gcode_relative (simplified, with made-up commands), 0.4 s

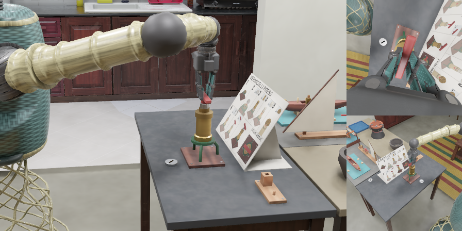R 726 -148 254, 0 0 -100, 99 -12 0, 20. Camera 79 -1743 791, 30 89 -34, 95 -31 2

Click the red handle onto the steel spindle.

G91 G1 X-0.8 Y0.4 Z-10.3 A0.0 B0.0 C0.0 S0.4
